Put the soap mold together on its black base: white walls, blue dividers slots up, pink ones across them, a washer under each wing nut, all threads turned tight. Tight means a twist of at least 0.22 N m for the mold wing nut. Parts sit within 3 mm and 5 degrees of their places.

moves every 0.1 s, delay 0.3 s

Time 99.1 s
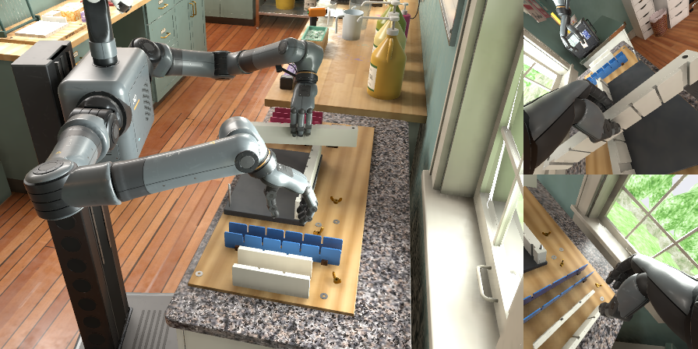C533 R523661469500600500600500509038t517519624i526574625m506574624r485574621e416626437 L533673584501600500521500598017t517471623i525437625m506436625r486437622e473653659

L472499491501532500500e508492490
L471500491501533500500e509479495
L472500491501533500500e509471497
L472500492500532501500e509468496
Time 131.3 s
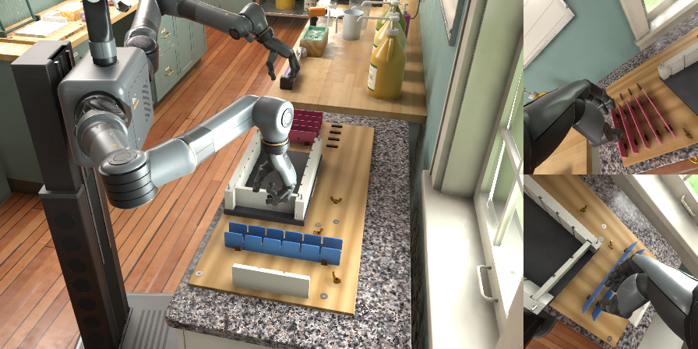C533 R511674503446584509580555477024t517526623i525567625m506567624r487540566e447624445 L524660655501600500401501511039t517481623i526426625m506426624r485426621e414607688

R503493465484538491500e495489500
R502492465485536490500e495490500
R501491467486532490500e496492500
R500491470487529490500e496493500
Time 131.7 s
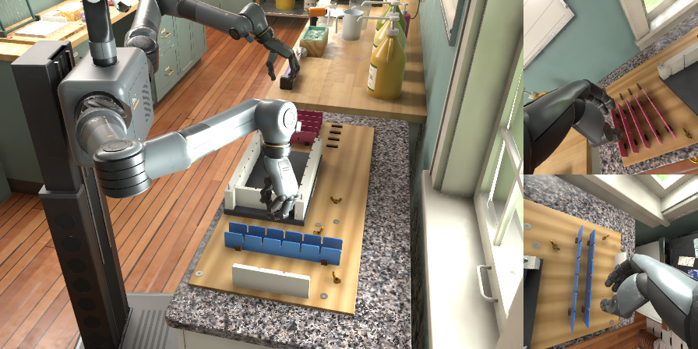C533 R514672488461590518551538423024t517526623i525567625m506567624r487540566e445619444 L524660655501600500401501511039t517481623i526426625m506426624r485426621e414607688

R499491473488526490500e496494500
R499491477489522491500e497495500
R498492480490518493500e498496500
R498494484493514494500e498497500
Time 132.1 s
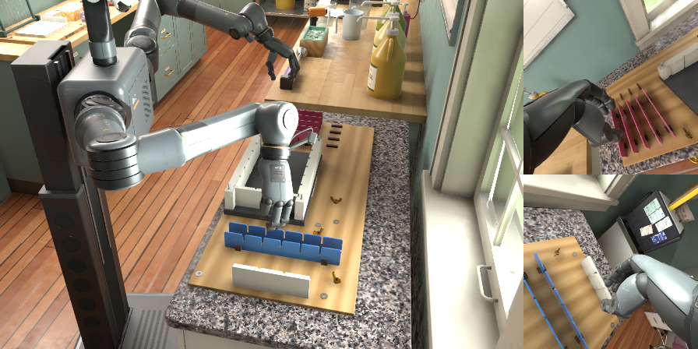C533 R515669473483598513511515402024t517526623i525567625m506567624r487540566e443615444 L524660655501600500401501511039t517481623i526426625m506426624r485426621e414607688

R499495489495510495500e498497500
R499497493497506497500
R499498497498502499500
hold
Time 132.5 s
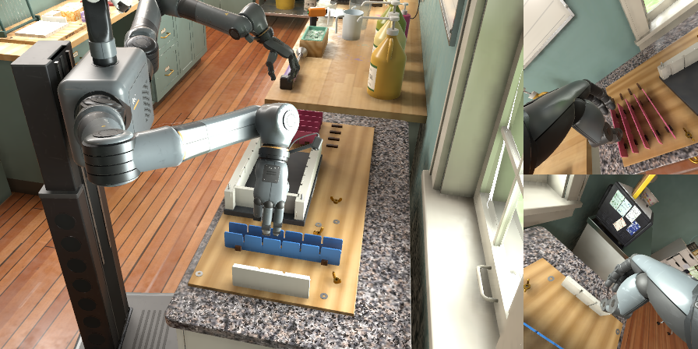C533 R515666464497600503484502401024t517526623i525567625m506567624r487540566e441613444 L524660655501600500401501511039t517481623i526426625m506426624r485426621e414607688

R500500501
hold
hold
hold
